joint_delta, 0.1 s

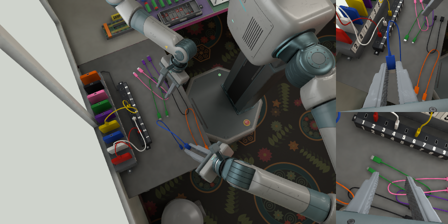R joints 74 19 -100 134 47 -96 104, 446 -11 148, 38 7 -92, 19 -98 1, 52. L joints 87 83 -98 132 96 -44 -22, 469 287 252, 27 -57 -77, -90 -43 0, 16. Torso joints 802. Base. Camera 609 388 1226, -12 -27 -96, -91 42 0

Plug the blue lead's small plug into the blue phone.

R483393507424502468540503 L510589521509654561365484 B500500500
